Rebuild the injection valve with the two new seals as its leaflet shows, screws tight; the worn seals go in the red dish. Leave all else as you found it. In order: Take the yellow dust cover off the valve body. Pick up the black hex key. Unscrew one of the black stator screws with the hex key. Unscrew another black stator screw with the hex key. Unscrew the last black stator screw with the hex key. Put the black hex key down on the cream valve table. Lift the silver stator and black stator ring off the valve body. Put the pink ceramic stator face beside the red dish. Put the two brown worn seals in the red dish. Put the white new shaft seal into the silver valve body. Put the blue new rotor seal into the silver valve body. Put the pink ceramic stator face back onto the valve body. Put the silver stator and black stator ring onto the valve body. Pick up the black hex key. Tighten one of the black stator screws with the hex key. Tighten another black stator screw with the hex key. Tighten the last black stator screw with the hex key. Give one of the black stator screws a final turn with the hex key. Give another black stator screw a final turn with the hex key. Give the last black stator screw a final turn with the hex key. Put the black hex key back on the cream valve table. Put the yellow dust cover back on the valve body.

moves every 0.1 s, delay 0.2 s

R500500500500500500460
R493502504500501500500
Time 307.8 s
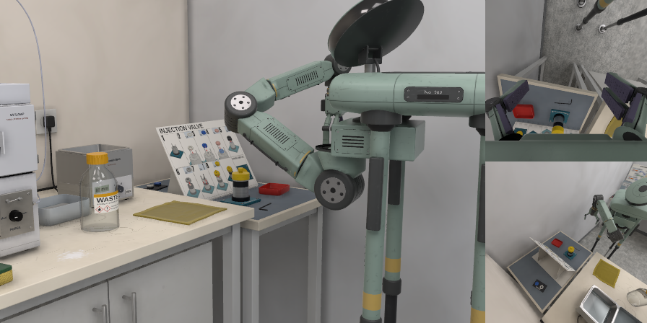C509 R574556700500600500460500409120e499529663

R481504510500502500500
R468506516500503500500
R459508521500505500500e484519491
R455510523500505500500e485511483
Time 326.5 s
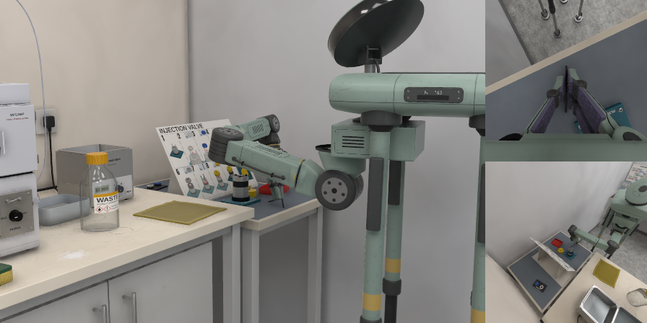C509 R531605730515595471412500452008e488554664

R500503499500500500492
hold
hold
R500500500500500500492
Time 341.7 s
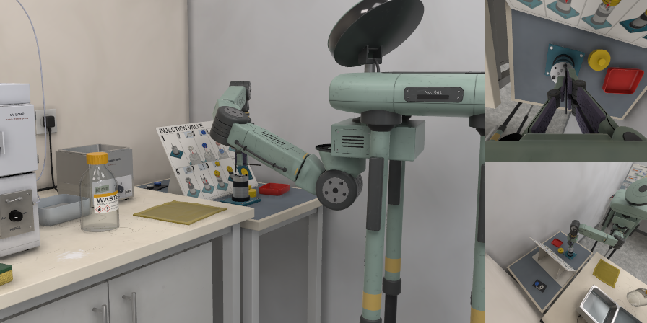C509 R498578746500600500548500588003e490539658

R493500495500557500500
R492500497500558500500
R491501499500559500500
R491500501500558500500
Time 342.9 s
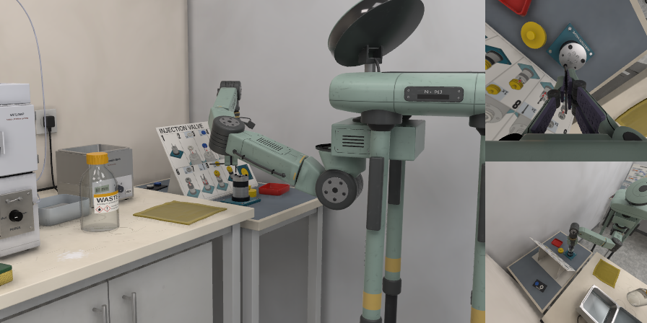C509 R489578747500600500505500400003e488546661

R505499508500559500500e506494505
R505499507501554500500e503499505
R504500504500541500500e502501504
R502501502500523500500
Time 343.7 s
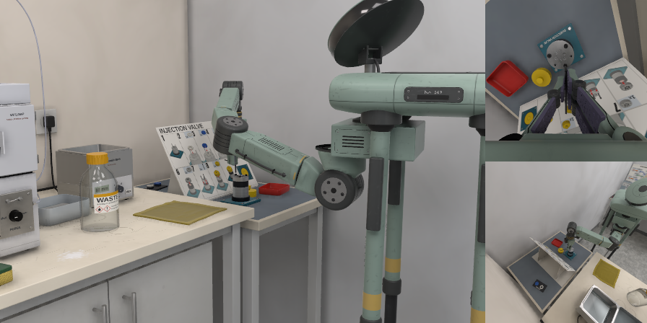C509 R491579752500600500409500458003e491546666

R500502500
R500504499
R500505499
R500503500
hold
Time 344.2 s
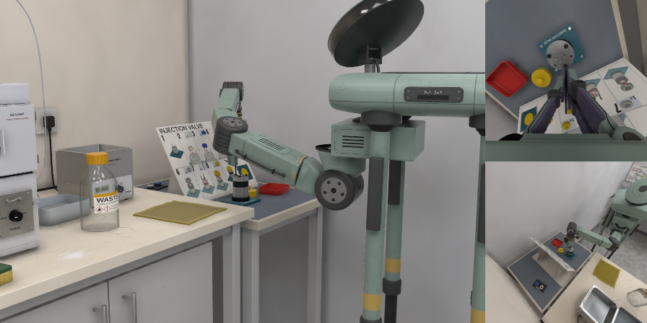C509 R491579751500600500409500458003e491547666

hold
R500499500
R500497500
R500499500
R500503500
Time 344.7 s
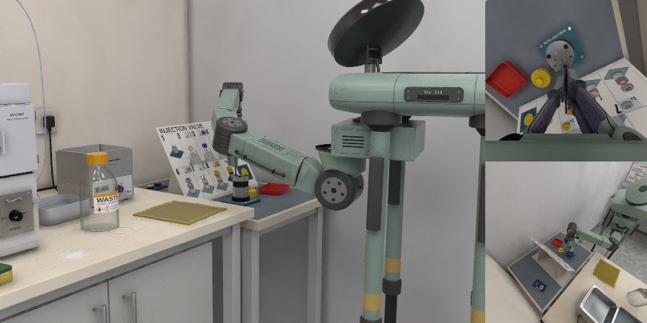C509 R491580751500600500409500458003e491547666

R500504500
hold
R500501500
hold
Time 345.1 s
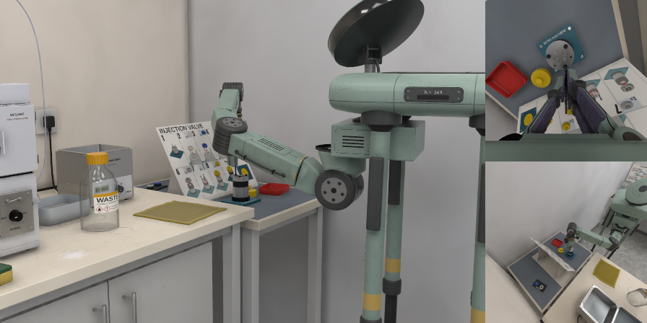C509 R491580751500600500409500458003e490547665

R499500500500496500500
R498500498500477500500
R496499495500457500500
R495499493500447500500
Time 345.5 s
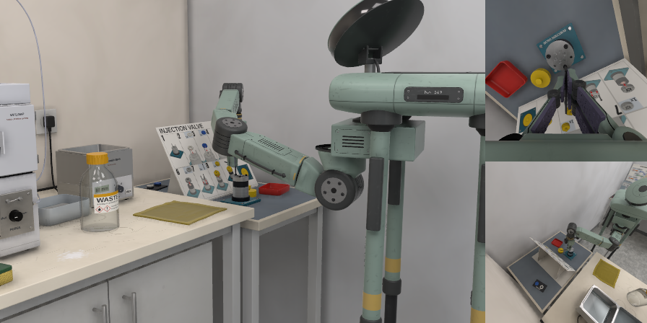C509 R491580751500600500410500456003e491547665

R496499492500446500500
R498499492500445500500
R500499491499445500500
R502499492499445499500
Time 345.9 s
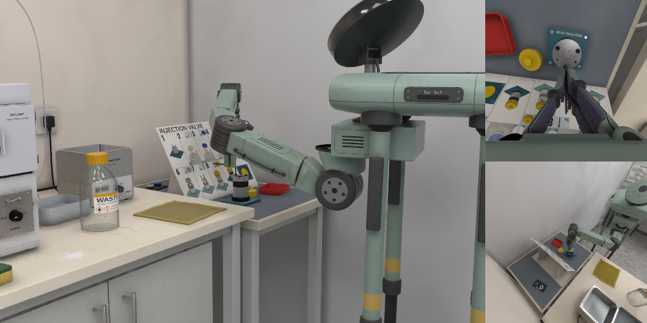C509 R489580749500600500461500408003e489545662

R504499492500444500500
R505499493500446500500
R506499494500445499500
R507499496500445499500
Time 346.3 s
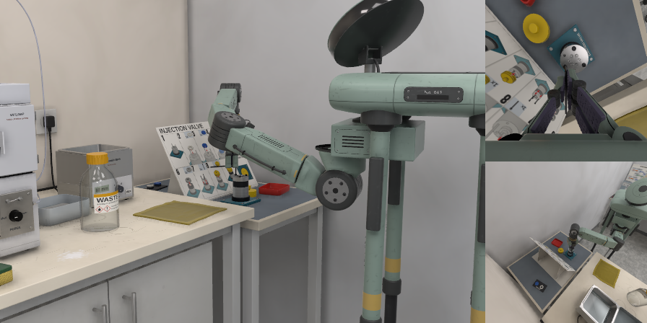C509 R490580745500600500541500409003e489542658

R508499497500444500500
R509499499500444500500
R509499501500446500500e501499500
R508499503500445499500e501501502
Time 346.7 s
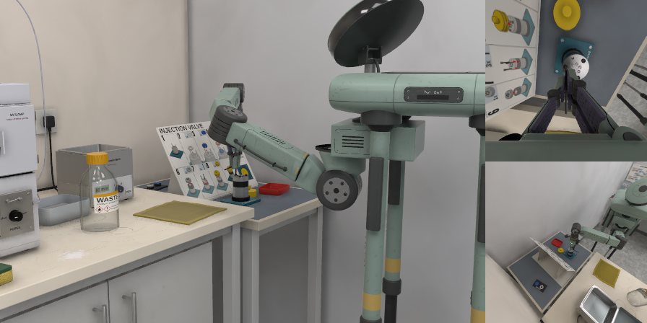C509 R493580743500600500595500469003e489537655

R507500504501445499500e500502503
R506500505501445500500e501501504
R505500507500445500500e504497505
R504500508500444500500e503501508
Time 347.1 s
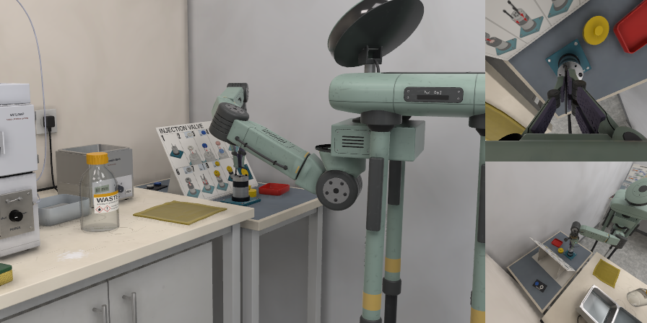C509 R497580744500600500583500556003e490536656

R502500508500445501500e503501507
R501500508501445500500e504497506
R499500508501444500500e503500506
R497500508501445500500e502503507
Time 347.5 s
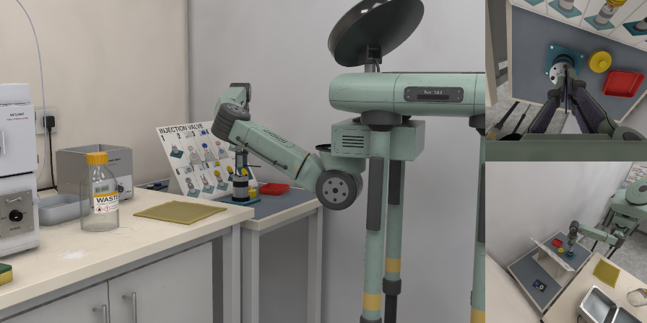C509 R498580747500600499525501597003e492536659

R496500507500445500500e504499507
R494500506500445500500e506494505
R494499505500449501500e506492503
R496497502500470501500
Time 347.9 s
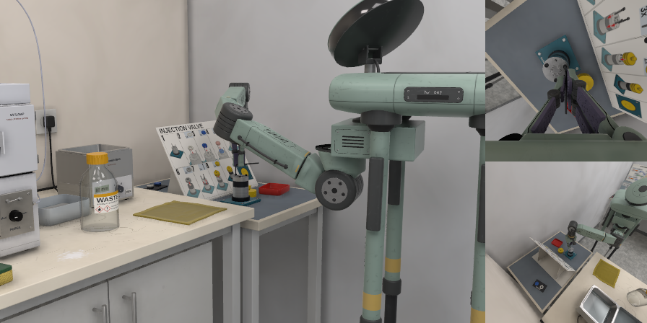C509 R497580750500600500446500584003e493536662

R500494500500495500500
R503496498500524500500
R506499496500546500500
R506500494500556500500
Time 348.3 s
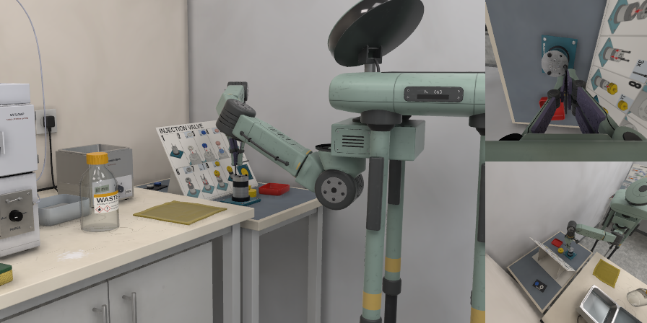C509 R496578751500600500417500556003e495534662

R504500492500558500500
R503500492500558500500
R501500492500557500500
R499500491499559500500
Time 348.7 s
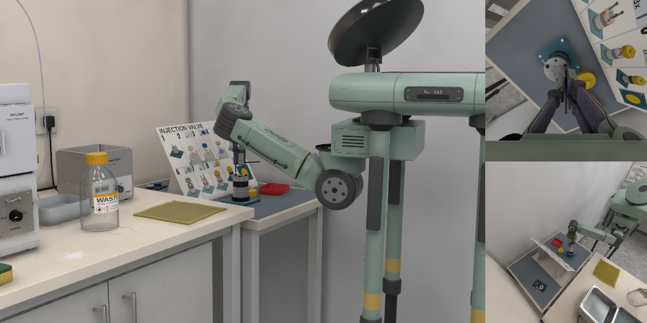C509 R498578749500600500475500597003e493536661

R497500491500559500500
R496500492500559500500
R494500494500558500500
R493500496499558500500
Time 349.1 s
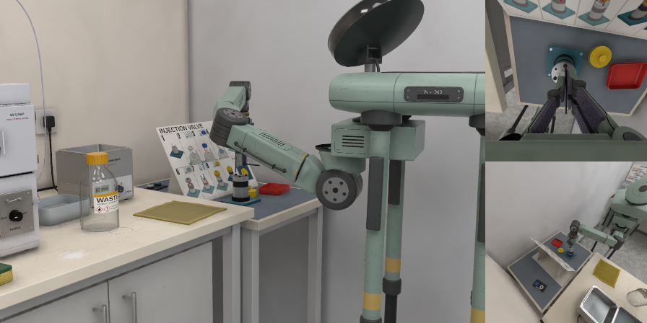C509 R498578745500600500557500582003e489540658

R492500497500558500500
R492501498500558500500
R491500500500559500500
R492500503500558500500
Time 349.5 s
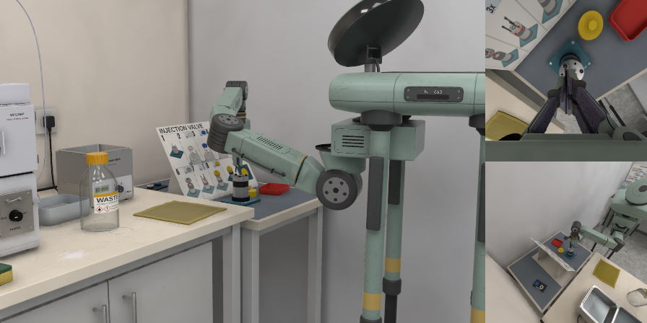C509 R495578743500600500599500510003e487544658

R492500504500559501500e503495502
R493500505500559501500e504494503
R495499506500559500500e503500507
R497500509500559500500
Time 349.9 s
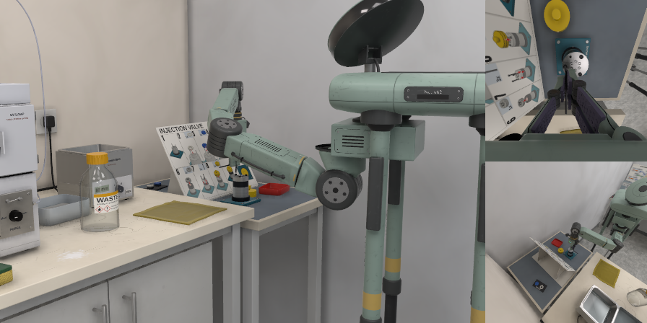C509 R491578744500600500565500424003e488545659

R498501509500558500500
R500500509500559500500e506495507
R501500508500559500500e506493506
R504499508500559501500e504501506
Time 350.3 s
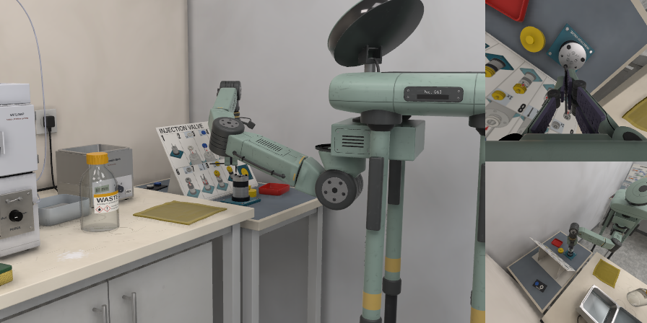C509 R489579748500600500483500401003e489546663

R505500507500555500500e503504507
R503501504500539500500e501504504
R503500502500524500500
R502500501500511500500
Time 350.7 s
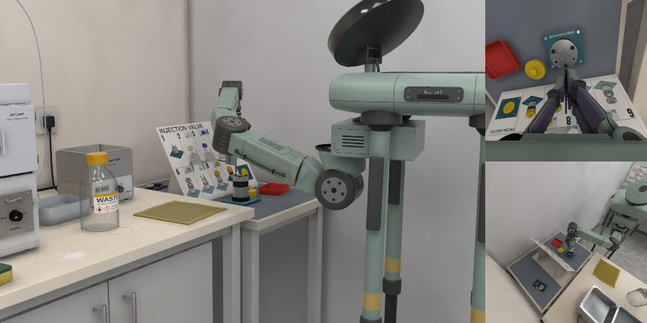C509 R491578751500600500417500445003e491546666

hold
hold
R499501500
R499502500
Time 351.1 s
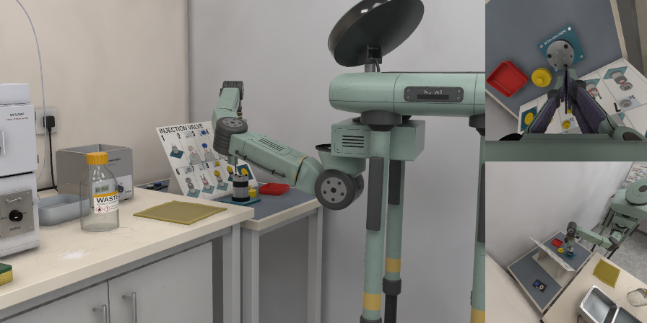C509 R492578751500600500409500458003e491547666

R499503500
R500504500
R500503500
hold
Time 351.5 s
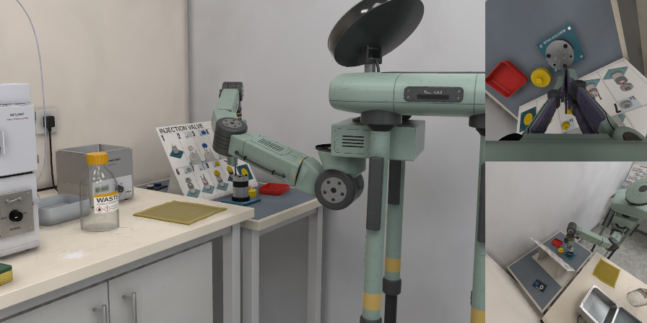C509 R491579751500600500410500457003e491547666

hold
hold
R497500497500477500500
R495500495500455500500
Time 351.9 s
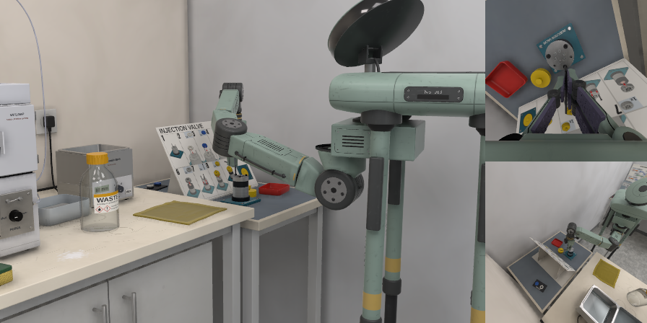C509 R491580751500600500410500457003e491548666

R495499493500445500500
R497499492500445500500
R499499492500446500500
R500499492500445500500
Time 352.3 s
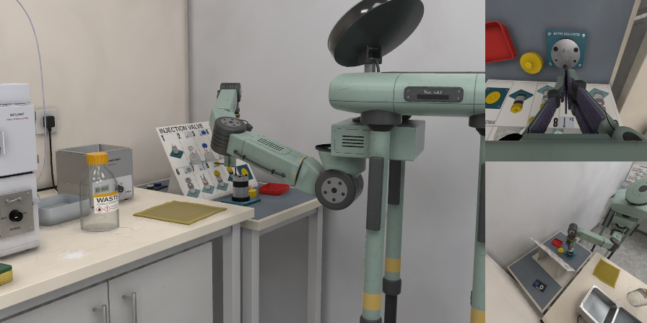C509 R490580749500600500453500412003e490546664

R502499492499445500500
R503499492499444500500
R505499493500446500500
R506499494500446499500
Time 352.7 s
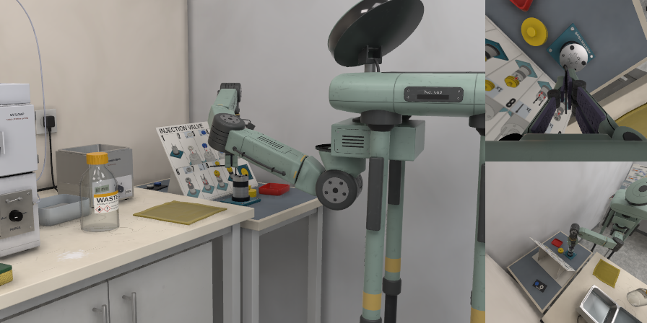C509 R490580746500600500533500406003e488544659

R508499496500444499500
R508499497500445500500
R509499499500445500500
R509500501500444499500
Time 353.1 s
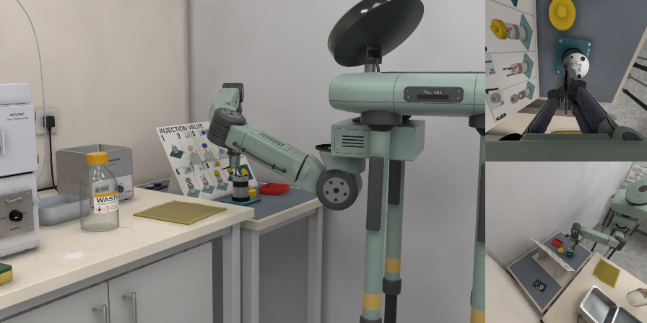C509 R492580743500600500591500458003e488540656

R508500503500445499500e503497502
R508500504500445500500e502500503
R507500506501444500500e501502505
R506500507501444500500e501502506
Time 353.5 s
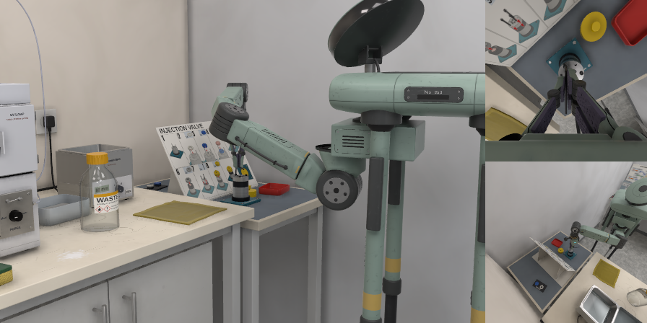C509 R496580744500600499593500538003e490536655

R504499508501445500500e504498506
R502499508500444500500e504500507
R500499508500445500500e502504508
R499500508501444500500
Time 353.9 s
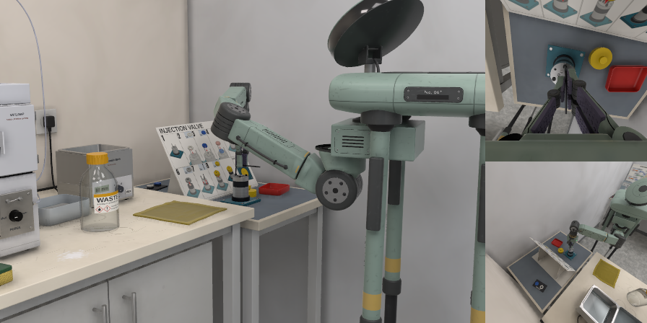C509 R498580747500600500525500597003e492536659

R497500508501445500500
R496500507500445500500e503502507
R494500506500445500500e502503507
R494499505500450501500e504497504
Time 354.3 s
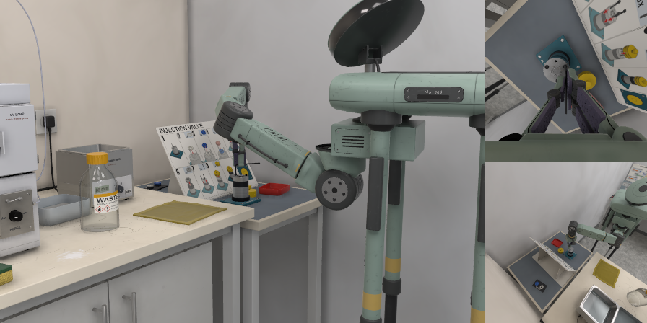C509 R497580750501600500454500589003e493535661

R496497503500470501500
R499495501500494500500
R503496498501524500500
R506498495500546500500
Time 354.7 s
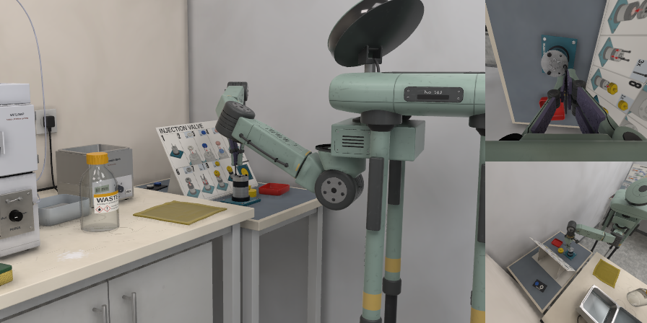C509 R495579752500600500414500551003e495535663

R506500493500556500500
R505500493500557500500
R503500492500558500500
R501500491499559500500
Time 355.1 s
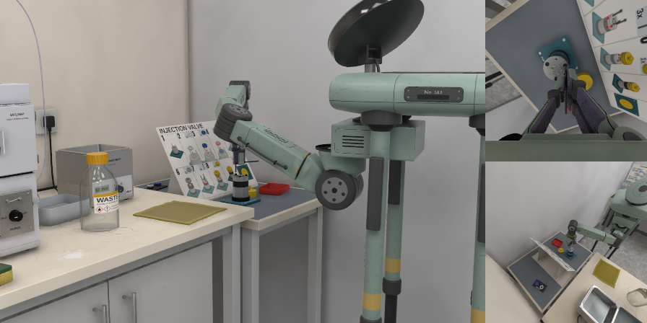C509 R498578750500600500464500593003e493537662

R499501491499558500500
R497500492500559500500e494506492
R496500493500557500500
R495500493500557500500
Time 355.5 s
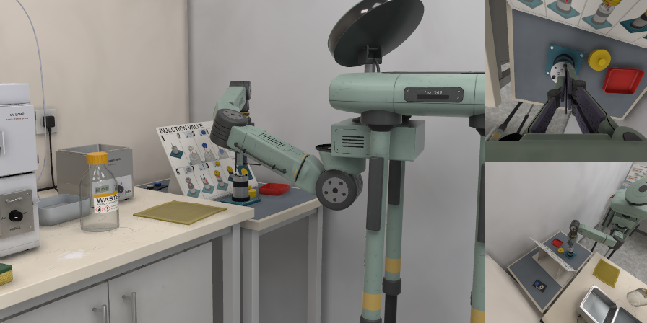C509 R498578746500600500558500582003e489541659

R493500495500558500500
R491500497500559500500
R491500498499558500500
R491500500500558500500
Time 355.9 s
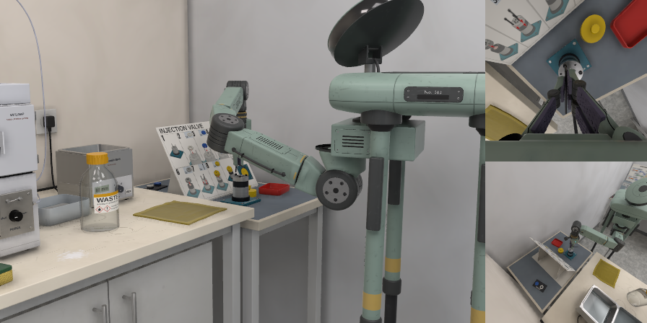C509 R495578743500600500598500520003e488543657

R492500503500559500500e502497501
R493500504500558500500
R494499505500558501500
R494501507500558500500
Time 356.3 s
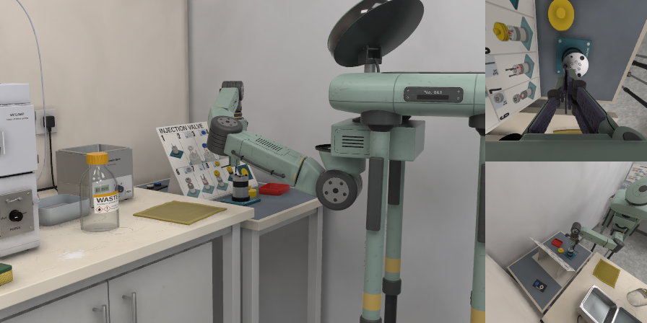C509 R491578744500600500579500439003e487545658

R495501508500559500500e504498507
R498500509500559500500e505495506
R501499509501559501500e504498508
R502500508500558500500
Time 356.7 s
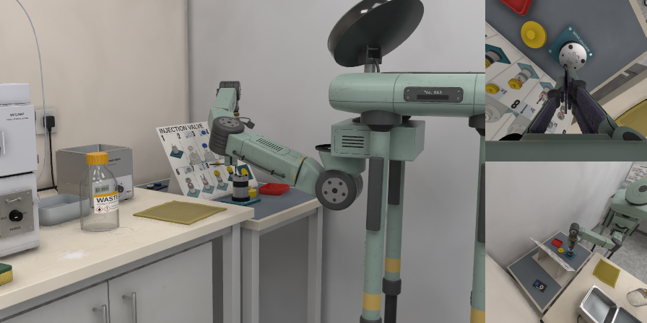C509 R489578747500600500494500400003e489545662

R503501508500559500500
R504500507500555500500
R504499505500541500500
R503500503500524500500
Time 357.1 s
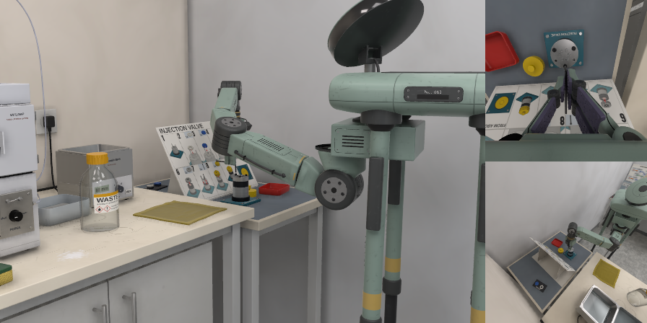C509 R490578751500600500427500431003e490547665

R501500501500510500500
R500500500500503500500
hold
hold
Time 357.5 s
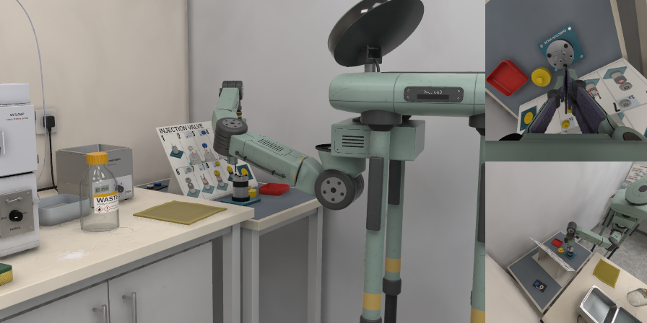C509 R491578752500600500410500457003e491547667

R500501499
R500502499
R500504500
R500505500
hold
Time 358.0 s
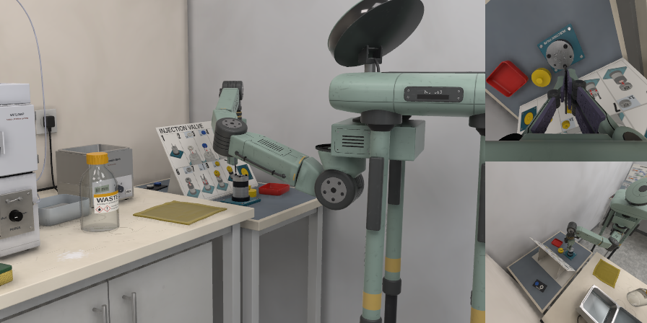C509 R491579751500600500409500458003e491548666

hold
hold
R498500497500477500500
R495499495500454500500
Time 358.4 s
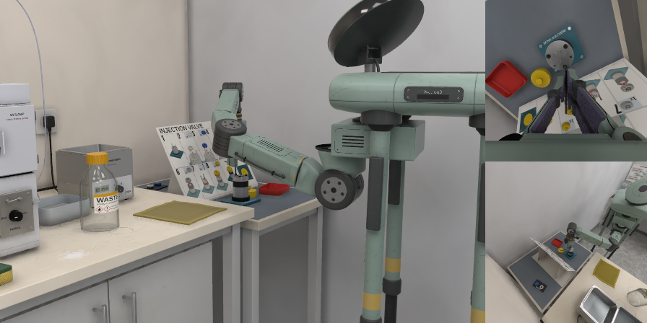C509 R491580751500600500409500457003e490548666

R495499493500445500500
R497499492500445500500
R499499492500446500500
R500499491499445499500
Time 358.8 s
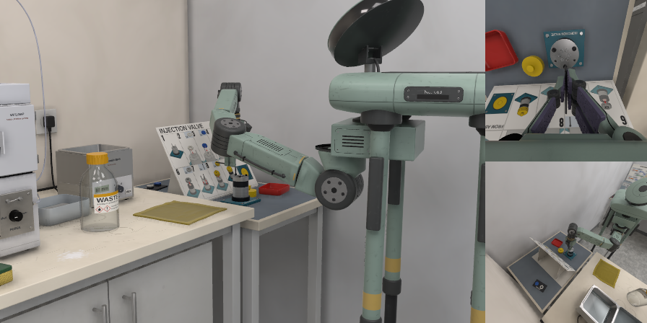C509 R490580750500600500444500417003e489547664

R502499492499445499500
R504499492500446500500
R505499493500445500500
R506499494500445499500
